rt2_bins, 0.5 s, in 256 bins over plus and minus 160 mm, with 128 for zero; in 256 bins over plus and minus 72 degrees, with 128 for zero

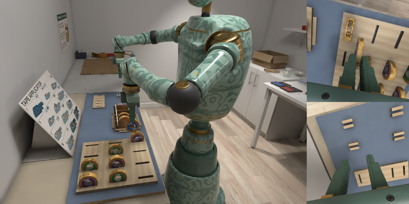R 430 -364 176, -1 -1 -100, -4 100 -1, 30. L 394 189 169, 0 1 -100, -4 100 1, 9. Base. Camera 448 947 602, -17 -89 -43, -99 17 4

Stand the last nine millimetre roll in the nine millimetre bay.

0 128 128 128 128 128 128 185 143 37 128 128 128 129 238 128 128 128
